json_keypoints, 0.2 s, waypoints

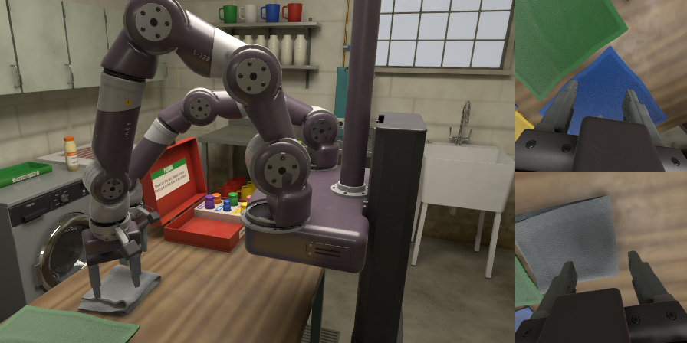R 517 36 91, 1 0 -100, 1 -100 0, 70. L 349 300 197, 10 -9 -99, -66 -75 1, 62. Base. Camera -116 814 623, 31 -91 -29, -94 -33 1
{"right": {"points": [515.6, 35.8, 211.0, 516.4, 80.6, 90.9, 517.2, -9.5, 91.1]}, "left": {"points": [337.5, 311.6, 315.6, 322.0, 269.6, 197.0, 375.9, 331.3, 196.4]}, "base": [0.0, 0.0, 0.000]}

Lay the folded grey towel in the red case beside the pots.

{"right": {"points": [516.5, 32.4, 204.4, 516.9, 79.8, 85.3, 517.7, -10.3, 83.6]}, "base": [0.0, -0.1, 0.000]}
